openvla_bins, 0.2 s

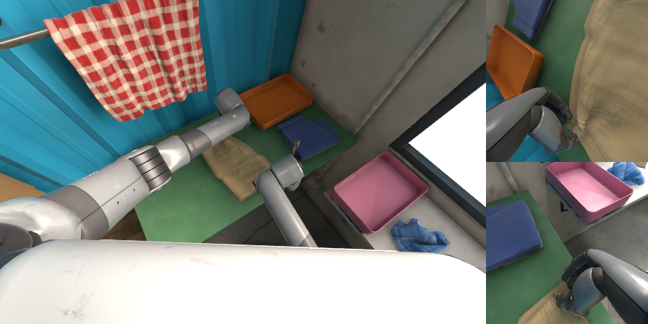R 140 40 771, -35 -12 93, 77 53 36, 26, tips 17 26 123, 25 68 125, 6 68 125, -15 69 121. L -96 -134 866, -66 28 70, -70 12 -71, 27, tips 17 -25 123, 25 -68 125, 6 -68 125, -14 -68 121. Base. Head 2 62. Camera 740, 0 -47 -88

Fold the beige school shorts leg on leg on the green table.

136 133 121 128 128 128 69 128 128 128 128 128 128 128 128 128 128 128 128 139 121 130 128 128 128 70 128 128 128 128 128 128 128 128 128 128 128 128 128 128 128 128 128
